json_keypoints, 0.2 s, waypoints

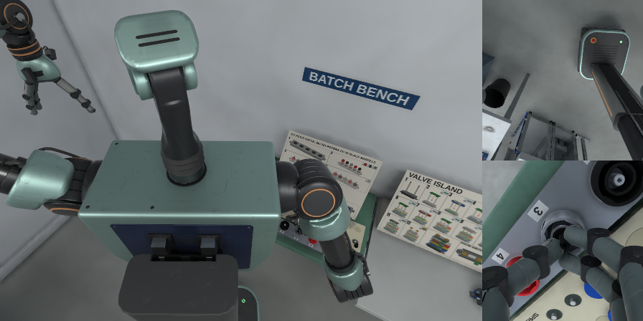R 285 -354 856, -1 0 -100, 96 29 -1, 0, tips 0 -8 146, 12 9 147, -12 4 145. L 339 392 1446, 0 0 -100, 0 -100 0, 126, tips 0 75 145, 12 -74 147, -12 -74 147. Base. Camera -235 -92 1882, 66 0 -75, 0 -100 1
{"right": {"points": [286.8, -354.1, 976.5, 275.7, -357.2, 856.6, 294.8, -351.3, 856.3], "thumb": [0.0, -8.1, 145.7], "index": [11.5, 9.4, 146.9], "middle": [-11.5, 3.7, 144.9]}, "left": {"points": [339.1, 392.5, 1565.8, 338.8, 319.2, 1445.9, 338.9, 465.3, 1445.7], "thumb": [0.0, 75.2, 145.4], "index": [11.5, -74.1, 146.5], "middle": [-11.5, -74.1, 146.5]}, "base": [0.0, 0.0, 0.000]}

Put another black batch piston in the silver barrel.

{"right": {"points": [280.5, -360.5, 975.7, 274.2, -358.6, 855.5, 293.3, -352.7, 856.2], "thumb": [0.0, -3.6, 144.0], "index": [11.5, 1.9, 144.0], "middle": [-11.5, 3.5, 144.3]}, "left": {"points": [338.3, 391.6, 1566.2, 338.2, 318.4, 1446.3, 338.2, 464.5, 1446.1]}, "base": [0.0, 0.1, 0.000]}
